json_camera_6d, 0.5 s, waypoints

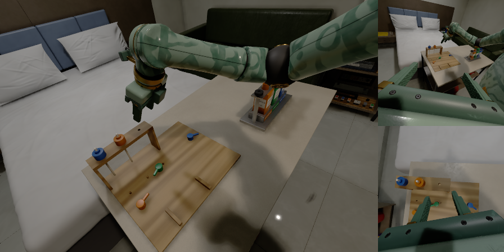R -132 -44 502, -30 55 78, 44 -65 62, 52. L -8 217 -111, -21 -33 92, 97 -21 15, 110. Base. Camera 509, -12 -73 -67
{"right": {"position": [-0.132, -0.044, 0.502], "rotation": [-0.848, -0.528, 0.047, 0.438, -0.649, 0.621], "gripper": 0.052}, "left": {"position": [-0.008, 0.217, -0.111], "rotation": [-0.147, -0.920, -0.363, 0.966, -0.212, 0.146], "gripper": 0.110}, "base": [0.000, 0.000, 0.000]}

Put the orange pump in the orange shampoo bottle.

{"right": {"position": [-0.208, -0.002, 0.489], "rotation": [-0.878, -0.479, -0.005, 0.356, -0.660, 0.662], "gripper": 0.052}, "left": {"position": [-0.008, 0.217, -0.111], "rotation": [-0.147, -0.920, -0.364, 0.967, -0.211, 0.145], "gripper": 0.110}, "base": [0.000, 0.000, 0.000]}
